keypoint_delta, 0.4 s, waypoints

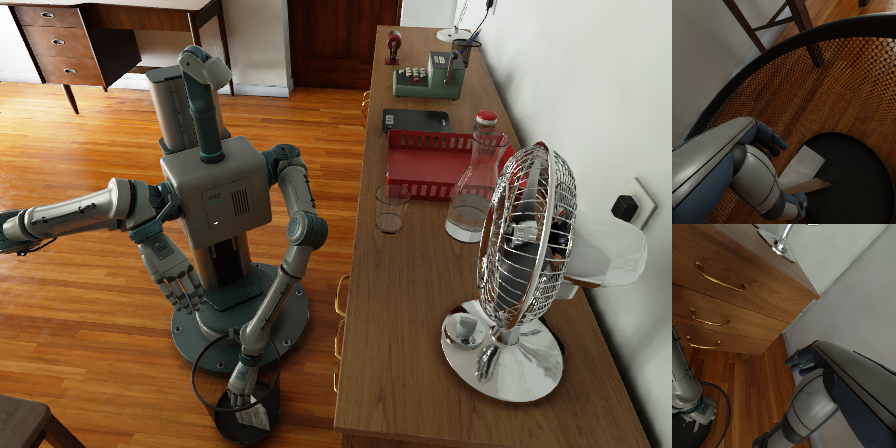R -316 705 604, 0 100 0, 73 0 -68, 93, tips 15 -10 122, 21 103 119, 4 105 123, -13 105 119, -28 102 98. L -265 1232 653, 8 99 15, 47 -17 87, 61, tips 15 -9 122, 21 -86 123, 4 -86 123, -13 -86 119, -27 -87 105. Camera 1429, 1 65 76, 100 -1 0

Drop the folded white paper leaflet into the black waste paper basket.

R500500500 L503567494499500502494500495t500499500i500500500m500500500r500500500l500501500
